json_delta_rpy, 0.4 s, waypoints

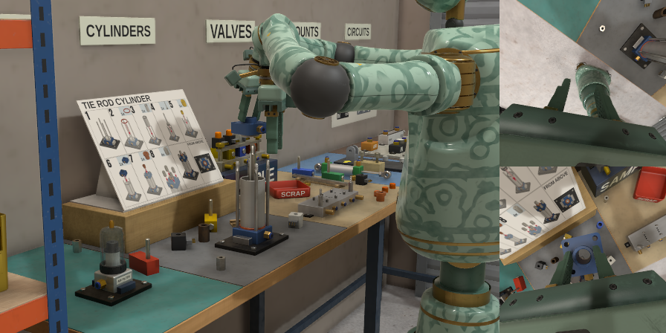R 547 -106 293, 31 -20 -93, -52 -85 1, 36. L 366 263 285, 0 -1 -100, 12 -99 1, 44. Base. Camera -17 1530 506, 32 -93 -20, -95 -33 0

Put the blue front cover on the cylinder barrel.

{"right": {"position": {"x": -48.7, "y": 134.1, "z": 31.5}, "rotation": {"roll": 0.4, "pitch": -0.6, "yaw": 15.7}, "grip": 0.00}, "left": {"position": {"x": -0.2, "y": 0.1, "z": 0.1}}, "base": {"forward": 0.0, "left": 0.2, "turn_left": 0.0}}
